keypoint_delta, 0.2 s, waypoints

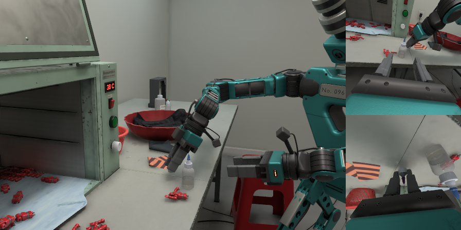R 0 359 852, -51 85 -15, 28 0 -96, 22. L 170 308 728, -88 21 42, 43 0 90, 56. Camera 1150, 0 23 97, 100 -1 0

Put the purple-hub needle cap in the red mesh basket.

R491475515494494497490495506 L500500500
